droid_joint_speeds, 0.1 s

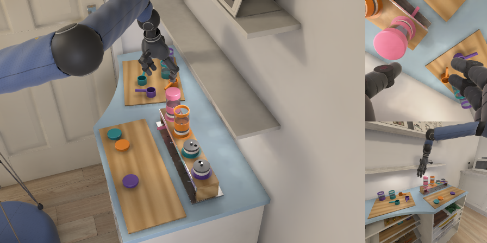R joints 119 38 -115 101 -67 14 35, 839 -188 249, 19 14 -97, -49 87 3, 79, tips 0 -51 176, 15 49 178, -15 50 178. Torso joints 640. Camera 363 -1403 1152, 31 68 -66, 90 -43 -1

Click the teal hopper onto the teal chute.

[-0.18, -0.27, 0.07, -0.04, 0.22, -0.29, 0.33, 0.48, 0.000, 0.000, 0.000, 0.000, 0.000, 0.000, 0.000, 0.000, 0.000, 0.000]
